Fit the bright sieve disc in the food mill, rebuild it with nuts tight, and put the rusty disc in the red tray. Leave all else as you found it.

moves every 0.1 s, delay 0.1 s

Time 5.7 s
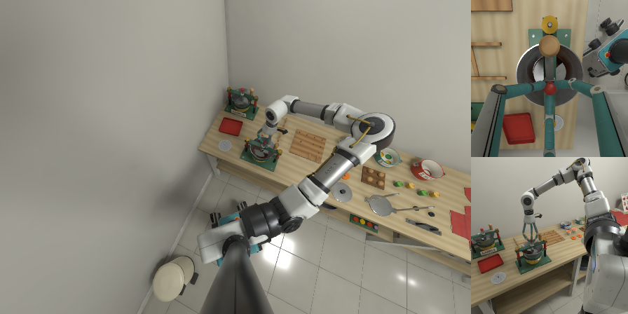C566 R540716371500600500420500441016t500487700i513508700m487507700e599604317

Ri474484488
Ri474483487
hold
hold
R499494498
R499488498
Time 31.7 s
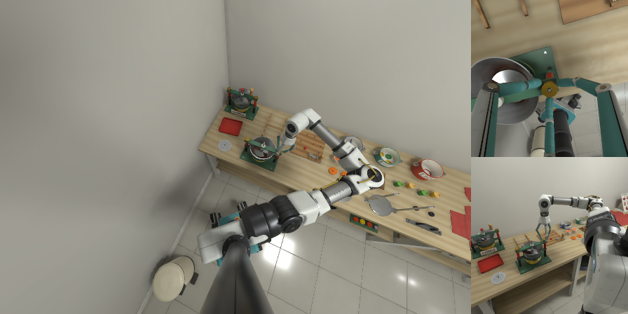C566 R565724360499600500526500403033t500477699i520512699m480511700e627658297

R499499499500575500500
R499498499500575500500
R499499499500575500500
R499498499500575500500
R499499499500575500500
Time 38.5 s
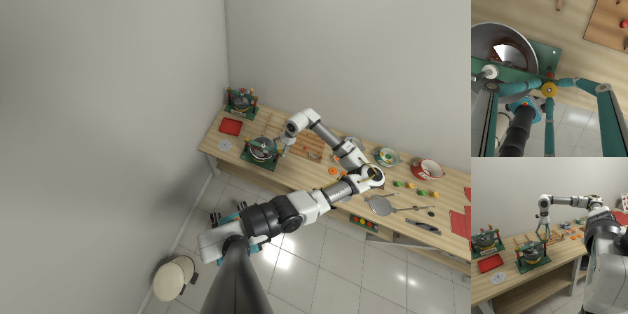C566 R565724360500600500573500431034t500477699i520512699m480512699e627657297

R499499498500575500500
R499499498500575500500
R499499499500575500500
R499498499500575500500
R499499499500575500500e501498500
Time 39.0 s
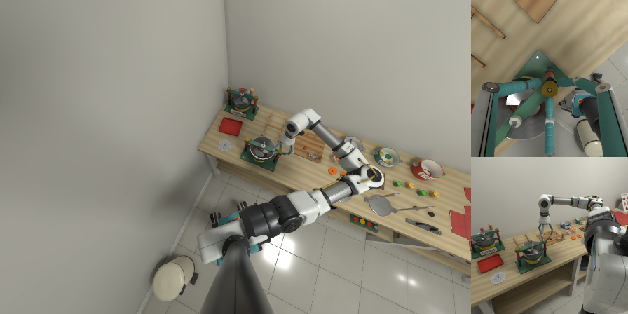C566 R565724361500600500471500404034t500477699i520512699m480512699e627658297

R499499499500575500500
R499499499500575500500
R499498499500575500500
R499498499500575500500
R499499499500575500500
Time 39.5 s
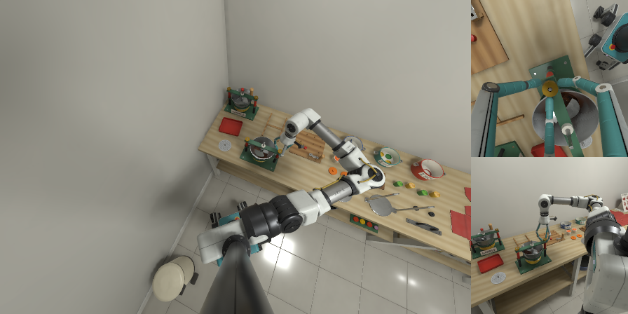C566 R565724361500600500401500483034t500477699i520512699m480512699e627657297

R499499499500571500500
R499499499500550500500
R499498498500527500500
hold
hold
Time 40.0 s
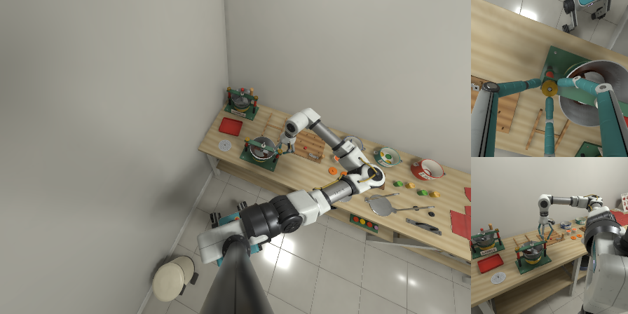C566 R565724360500600500418500557034t500477699i520512699m480512699e627657297

hold
R499499499500499500500t500502500i498498500m501499500
Rt500504500i496497500m503498500
R499499499500498500500i496497500
R499499499500495500500t500504500i496498500m503498500
R499499499500475500500t500504501i499500500m504498501
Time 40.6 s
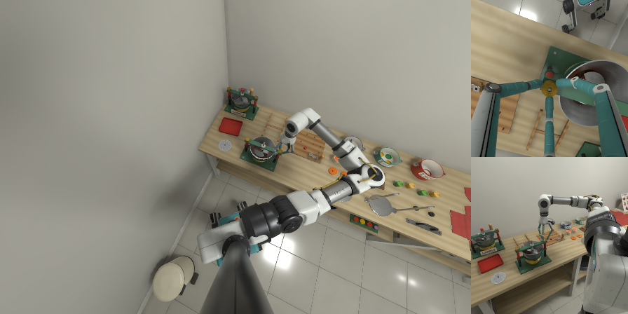C566 R565724360500600500418500557027t500480699i517510700m482510699e627657297

R500498499500451500500t500500501i498499499m501500500
R500498499500433500500t500505498i492494497m507497497
R499499499500427500500t500510495i485489494m513493494
R499499499500426500500t500512495i483488494m514492495
R499498499500425500500t500509497i487490495m512496496
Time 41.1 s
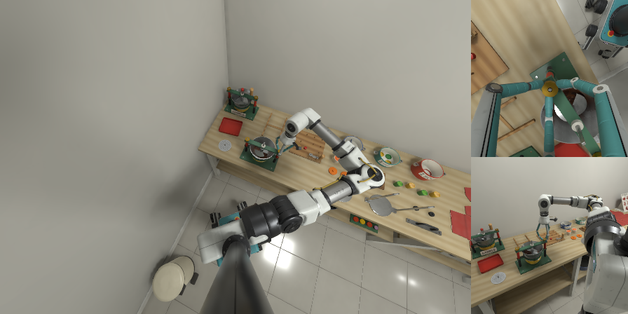C566 R565724360500600500401500483024t500482699i516510699m484508698e627657297

R499498499500425500500t500508498i489490496m511498497e502502497
R499498499500425500500
R499498498501425500500
R499498498501425500500
R499498498501425500500
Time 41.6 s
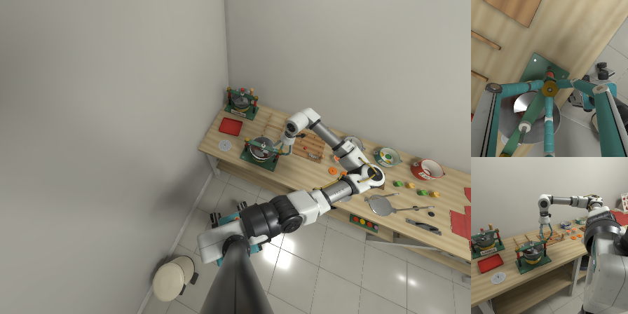C566 R565724360500600500471500404024t500482699i516510699m484508699e627657297

R500498499500425500500
R500498499500425500500i489489495m513498496
R500498499500425500500e501502498
R500498499500425500500t500510497i488488495m514498496
R500498499501425500500t500511496i487488494m516496495
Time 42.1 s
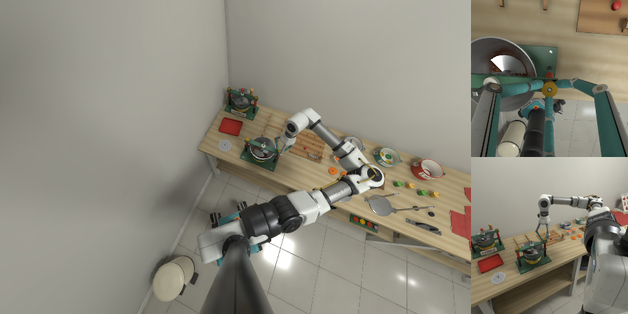C566 R565724360500600500573500431024t500481699i516509699m484508699e627658297

R500498499501425500500t500513496i485487494m517495495
R500498499501425500500
R500498500500424500500
R499498500500424500500m516496495
R499498500500425500500
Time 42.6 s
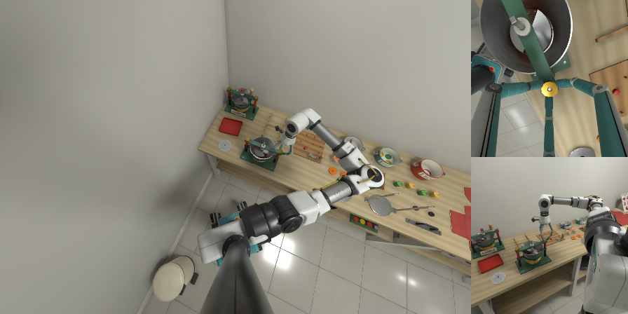C566 R565724360500600500589500545023t500482699i516509699m485508699e627658297

R499498500500425500500e502498499
R499498500500425500500
R499498500500425500500
R499498500500425500500t500511497i486488494m513498496
R499498499500429500500t500509497i488489495m512499496
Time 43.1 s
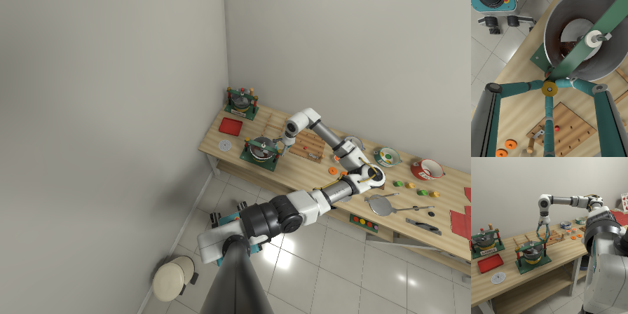C566 R565724360500600500511501599023t500482699i516508699m485508699e627656297

R499498499500449500500t500511497i486488494m513498496
Rt500509497i488490495m510499497
hold
Rm510498497
Rt500509498m510497497
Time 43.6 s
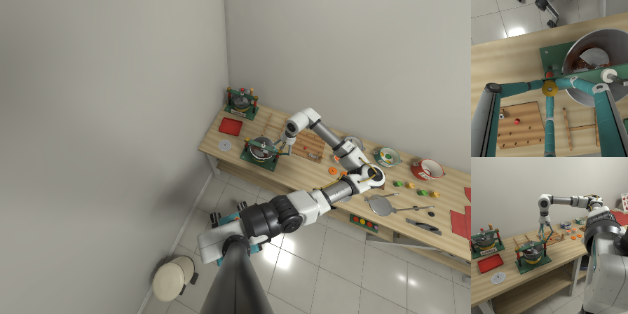C566 R565724360500600499457500590024t500481698i517508699m485509699e627657297

Rt500507499i490493497m507498498
Rt500502499i497498499m503499499
R498498499500504500500t500500499i501500500m500501500
R499499499500525500500t500499500i501501500m499501500
R499499499500548500500t500498500i502501500m499501500
R499499499500566500500m499501500
R499499499500573500500
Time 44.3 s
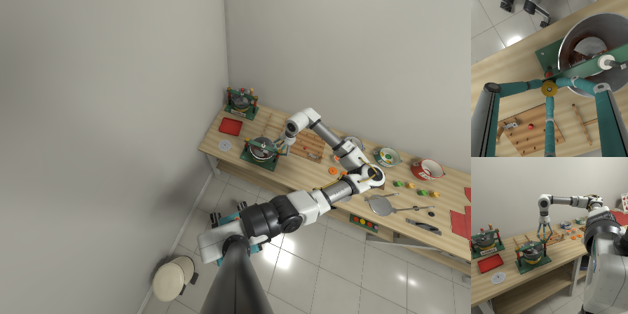C566 R565724360500600499489501599029t500479699i520509700m484511699e627657297

R499499499500575500500t500501500
R499499498500575499500
R499499498500575499500
R499498499500575499500e502503497
R499498499501575500500
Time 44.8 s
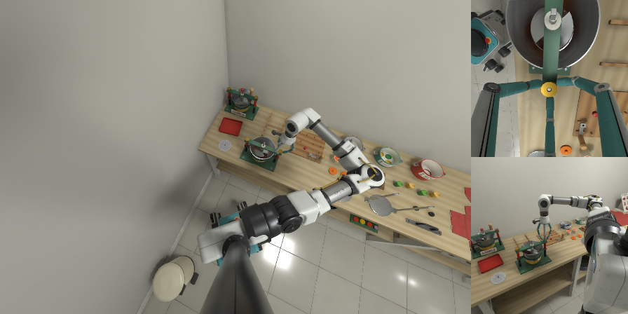C566 R565724360500600499584500555030t500479699i520509700m483511699e627657297

R499498499501575500500
R499499499501575500500
R499499499500575500500i501501500m499500500e501500499
R499499499500575500500
R499499499500576500500
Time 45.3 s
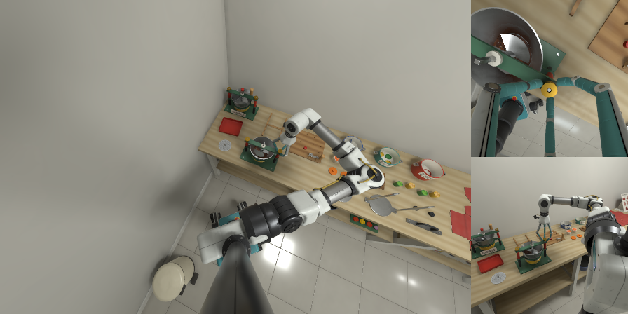C566 R565724361500600500586500450030t500479699i521510700m482512699e627658297

R499498498500576500500
R499498499500575500500
R499499499500575500500t500499500
R499499499500575500500t500498500m499500500
R499499499500575500500i499501500
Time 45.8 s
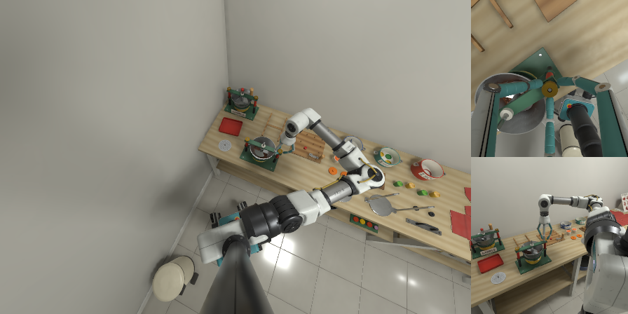C566 R565724361500600500493500400032t500479699i521510700m482512699e627657297

R499498498500575500500
R499499498500575500500t500499501
R499499499500575500500m499500501
R499499499500575500500e501499499
R499498499500575500500m499500500
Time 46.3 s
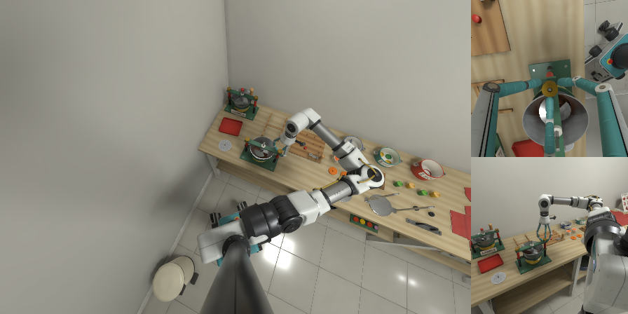C566 R565724361500600500408500462034t500477700i520511700m480512700e627658297

R499498499499575500500
R499498499500571500500
R499499499500551500500
R499499499500527500500
hold
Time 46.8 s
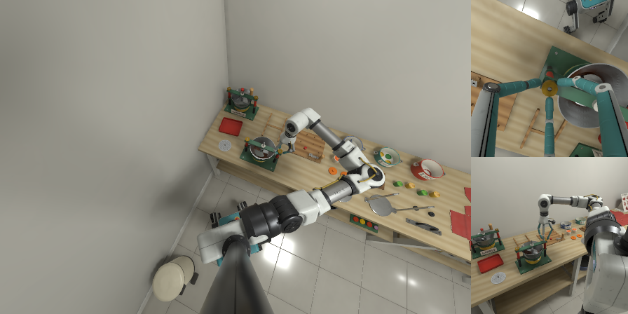C566 R565724361500600500416500554034t500477700i520511700m480512699e627657297

hold
hold
Rt500503500i497499500m502499500
Rt500506500i495498500m504498500
Ri495497500
R499499498500495499500t500506500i499499500m504498501
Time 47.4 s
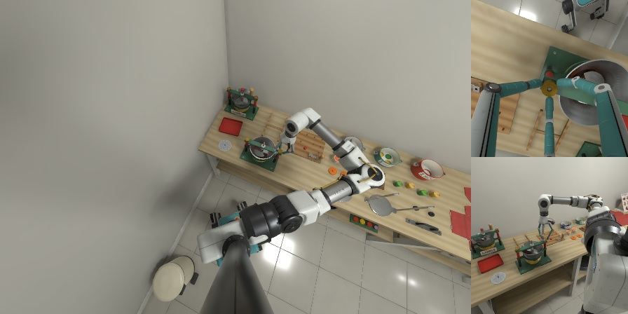C566 R565724361500600500418500557029t500480700i518511700m481511699e627657297

R499499499500474500500t500500499m504498500
R499499499500451500500m501500500
R499498499500434500500t500507498i491494497m507496497
R499498499501427500500t500513497i486492495m511494496
R499498498501425500500t500514496i484490494m514493494
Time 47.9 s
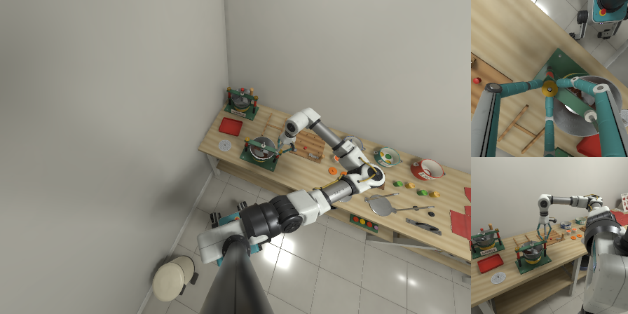C566 R565724361500600499401500516026t500481699i517510700m484509700e627656297

R499498498500425500500t500510497i487490495m513495495
R499498498500425500500
R499498499500425500500i488489495m514496495e501500499
R499498498500425500500
R499498498500425500500
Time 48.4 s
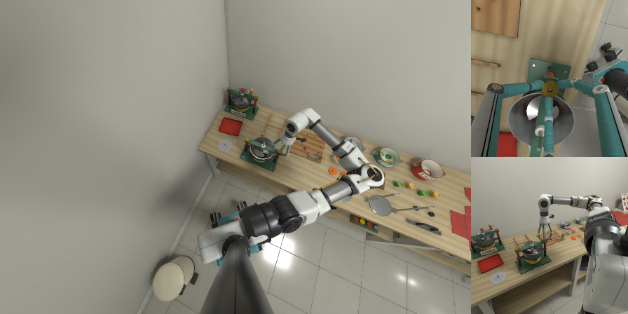C566 R565724360500600500441500419023t500483699i516511700m484508699e627657297

R499498498500425500500t500510497i488489495m516496495
R500498498500425500500t500512496i486488494m517495494
R500498498501425500500t500513496i484487493m519494494
R500498499501425500500t500514496i483486493
R501498499500425500500m520494493
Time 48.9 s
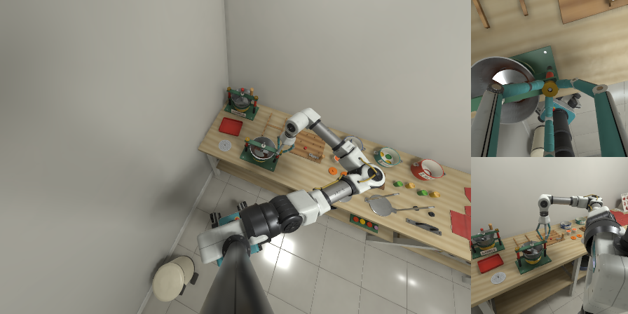C566 R565724360500600500546500411023t500483699i516510699m484508699e627657297

R501498499500425500500
R500498500500425500500
R500498500500425500500
R500498500500425500500
R500498500500426500500e501500499
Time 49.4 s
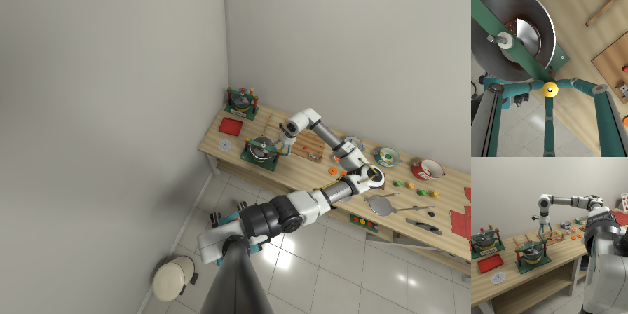C566 R565724360500600500600500502023t500483699i516510699m484508699e627657297

R500498500501426500500
R500498500501425500500
R500498500500425500500
R499498501500425500500
R499498501500425500500m519495494
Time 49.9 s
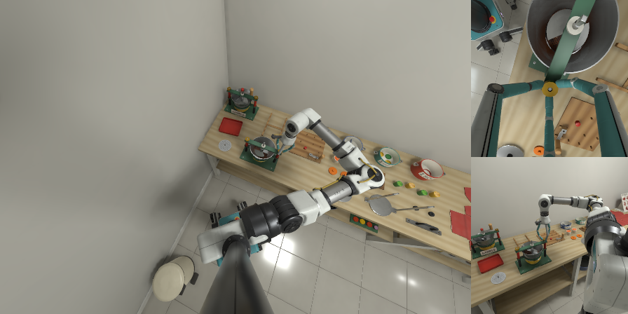C566 R565724360500600500544500590023t500483699i516509700m485508699e627657297

R499498500500429500500
R499498500500449500500
hold
R498498499
hold
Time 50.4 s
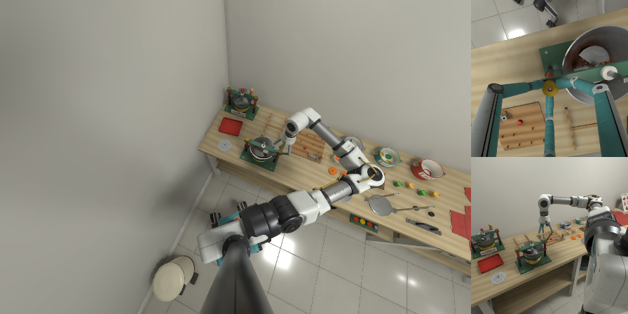C566 R565724360500600499459501591023t500483699i517509700m486509699e627657298

R498498499501500500500
hold
hold
Rt500511497i486491495m514496496
R498498499500505500500t500504499i495497499m505499499
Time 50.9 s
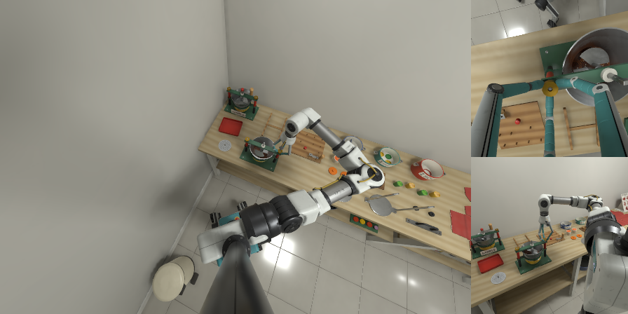C566 R565724360500600500458500591023t500483699i517509700m486509699e627657297

R498498499500526500500t500499500i501500500m499500500
R498498499500549500500t500499500i501501500m499501500e502500498
R498498499500567500500t500498500i501501500m499501500
R499499499500574500500t500499500i502502500m498501500
R499499499500576500500t500497500i503502500m497501500
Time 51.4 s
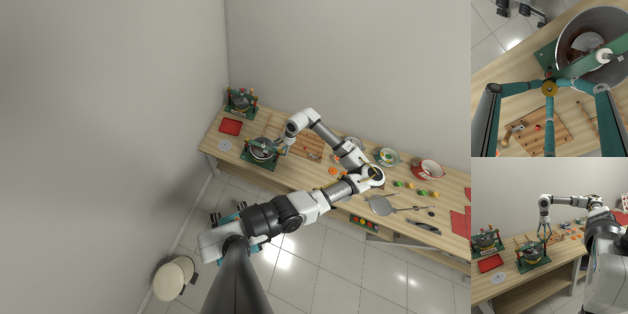C566 R565724360500600499512501599028t500480700i519510700m483511700e627656298

R500499499500576500500m497501499
R499498499500576500500
R499498499500576499500i500500499m499500500
R499499498500576499500
R499499498500575499500i499500500
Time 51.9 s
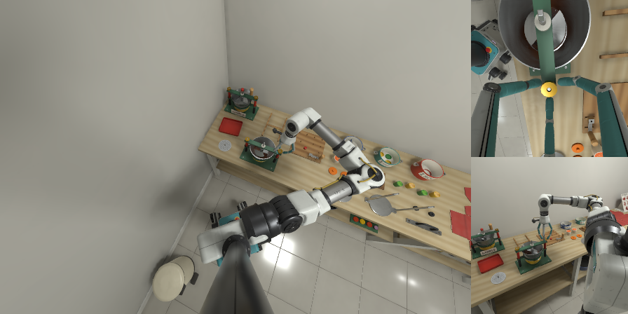C566 R565724361499600499590501543034t500477700i521511700m480512699e627657297

R499499498501575500500
R499499499501575500500e501505497
R499499499501576500500
R499498499500576500500
R499498499500576500500
